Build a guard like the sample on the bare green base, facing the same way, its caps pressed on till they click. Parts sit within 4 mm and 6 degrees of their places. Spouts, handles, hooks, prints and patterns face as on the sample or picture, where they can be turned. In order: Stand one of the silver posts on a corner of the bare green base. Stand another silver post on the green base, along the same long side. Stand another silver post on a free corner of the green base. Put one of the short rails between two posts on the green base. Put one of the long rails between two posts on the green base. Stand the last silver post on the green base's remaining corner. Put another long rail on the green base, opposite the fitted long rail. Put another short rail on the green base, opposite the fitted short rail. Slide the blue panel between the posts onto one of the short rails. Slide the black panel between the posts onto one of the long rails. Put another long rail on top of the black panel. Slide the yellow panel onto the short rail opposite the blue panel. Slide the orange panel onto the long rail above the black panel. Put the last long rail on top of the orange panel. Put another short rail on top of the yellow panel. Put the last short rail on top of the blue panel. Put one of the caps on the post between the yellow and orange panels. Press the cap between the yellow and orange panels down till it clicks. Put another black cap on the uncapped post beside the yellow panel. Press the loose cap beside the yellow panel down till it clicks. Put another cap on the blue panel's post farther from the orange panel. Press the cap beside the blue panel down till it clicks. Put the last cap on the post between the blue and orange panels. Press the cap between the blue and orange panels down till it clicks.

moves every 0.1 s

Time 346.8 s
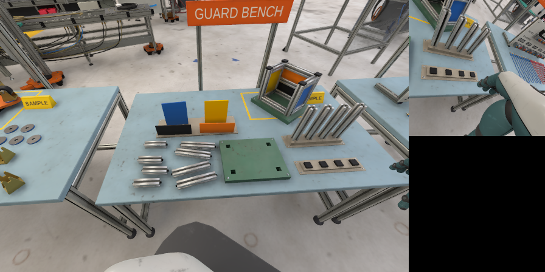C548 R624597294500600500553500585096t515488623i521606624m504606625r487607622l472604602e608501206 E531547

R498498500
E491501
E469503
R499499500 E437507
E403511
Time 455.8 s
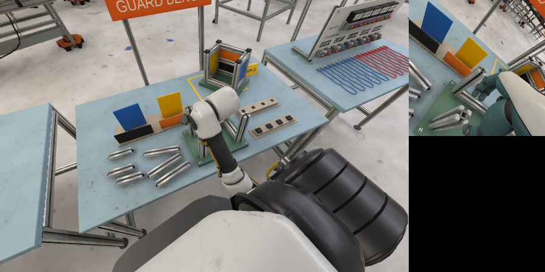C555 R497619348502600502455499589048t515515625i524578626m507579626r490540566l479539559e533627277 E465555

B495520491
R497497497 B493531486
B490541482
B489547479
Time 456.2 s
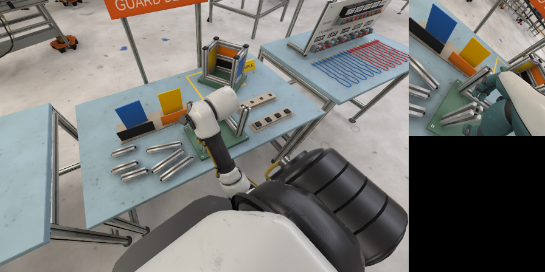C555 R497619348502600502455499589048t515515625i524578626m507579626r490540566l479539559e532627278 E465555

B488552477
B488554475
B487554476
B488552477
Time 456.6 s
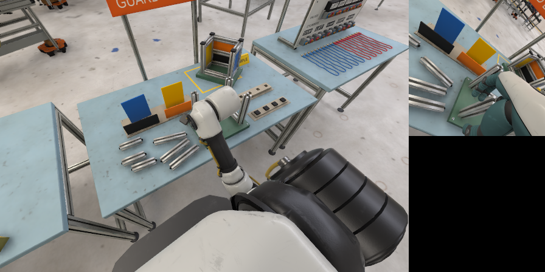C555 R498619349502600502455499589048t515515625i524578626m507579626r490540566l479539559e535627280 E465555

B489548479
B491541481
B492531485
B494522490
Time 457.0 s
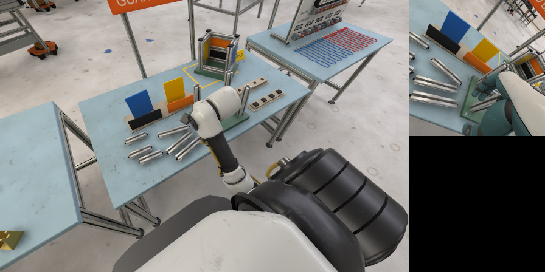C555 R498618349502600502455499589048t515515625i524578626m507579626r490540566l479539559e537626280 E465555

B497511495
hold
hold
hold
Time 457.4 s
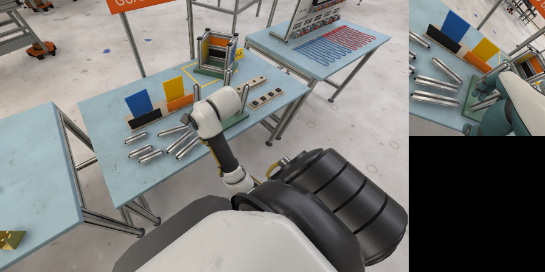C555 R498619349502600502455499589048t515515625i524578626m507579626r490540566l479539559e534626277 E465555

hold
hold
hold
hold
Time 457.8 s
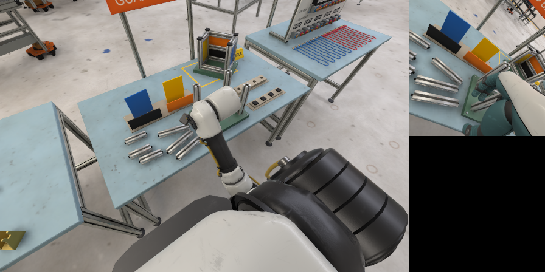C555 R498619348502600502455499589048t515515625i524578626m507579626r490540566l479539559e534627277 E465555

hold
hold
R497504501500499500500t500502500i500499500m500499500
R494510502500498500500t500508499i499496499m500496499r500500499l500500499
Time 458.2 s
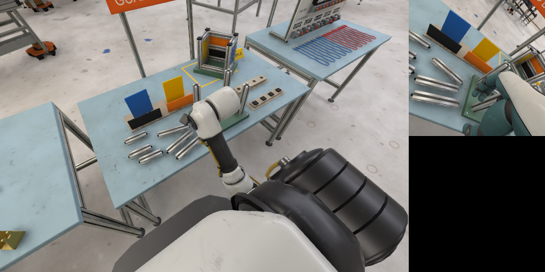C555 R497620349502600502454499589047t515516625i524578625m507578625r490540566l478539559e534627277 E465555

R490520504500495500500t500504500i500498500m500498500r499500500l501500500
R487530506500493500500t501509499i500495500m500495499r500500498l501500499
R483542509499491500500t500497500i500500501m500500501r500500501l500500501
R480548512499489501500i500501500m500501500
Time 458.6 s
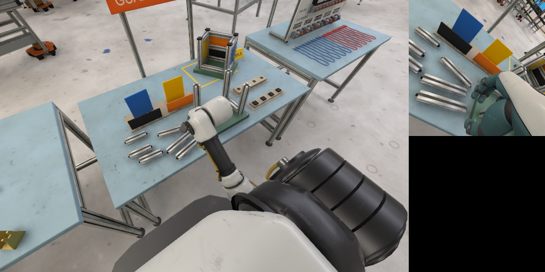C555 R492634352502600501445500584038t515521624i524575626m507575625r490540565l479539559e535627273 E465555

R480552513500488501500l500500501
R480552513500488501500
R479552512500489501500
R480551512500489501500
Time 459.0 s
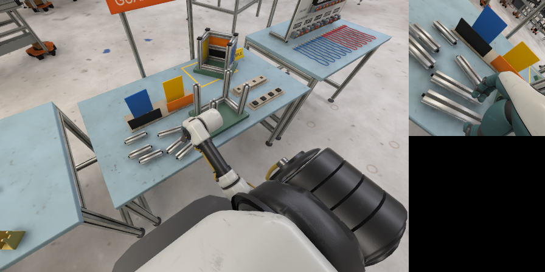C555 R484656357500600500432500574044t515517624i524576625m507576625r490540566l479539560e535627272 E465555

R485546509500491500500
R490539506500495500500
R495528502
R498517500501499501500
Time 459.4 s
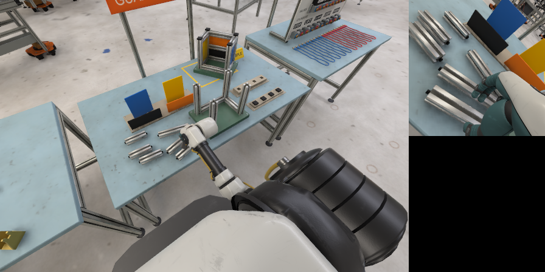C555 R480670360500600499428501569044t515517624i524576625m507576625r490540566l479539560e532627273 E465555

R499507499
hold
hold
hold
R500503500
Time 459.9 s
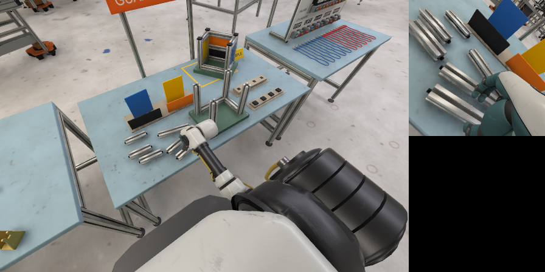C555 R480672360500600500427500568044t515517624i524576625m507576625r490540566l479539560e533627273 E465555

R500509500
R500516500500500499500
R499520500
R499518500
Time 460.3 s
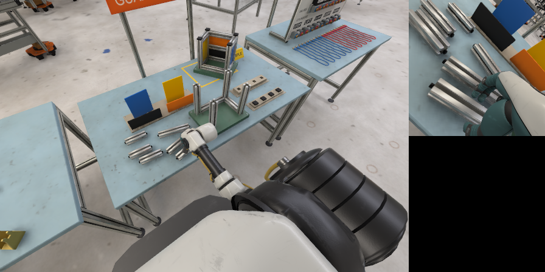C555 R480679360500600500427501568044t515517624i524576625m507576625r490540566l479539560e532627273 E465555

R499513499
R500505499
R500501499
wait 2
Rt500505500i500495500m500495500
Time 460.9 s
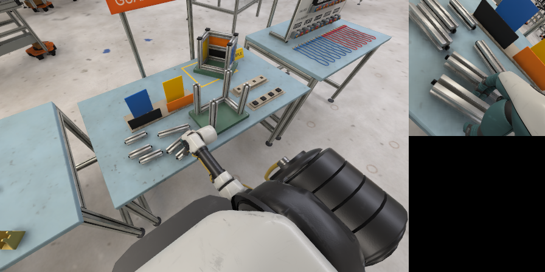C555 R480682360500600500427500568044t515517624i524576625m507576625r490540566l479539560e532627273 E465555

hold
Rt500505500i500495500m500495500
Rt500504500i500495500m500495500
Rt500504500i500495500m500495500
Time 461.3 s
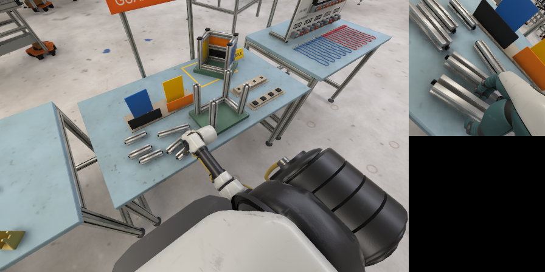C555 R480682360500600500427500568032t515523624i524570625m507570625r490540566l479539560e532627273 E465555

Ri500499500m499500500
Rt500504500i500502500m500502500
Rt500504500
Rt500504500
Rt500501500i500498500m500499500
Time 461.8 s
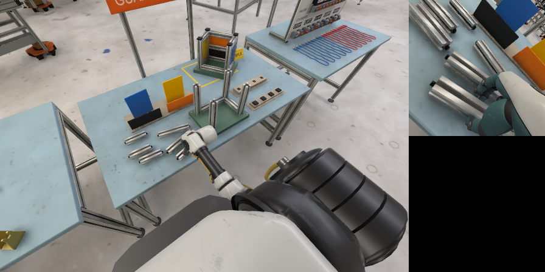C555 R480682360500600500427500568027t515528624i524570626m506570625r490540566l479539560e532627273 E465555

Rt500506498i499495499m500496499r500500499l500500499
Rt501513496i499492498m500493498r500500497l500500497
Rt501517495i499491498m499492497l501500497
Rr500500497
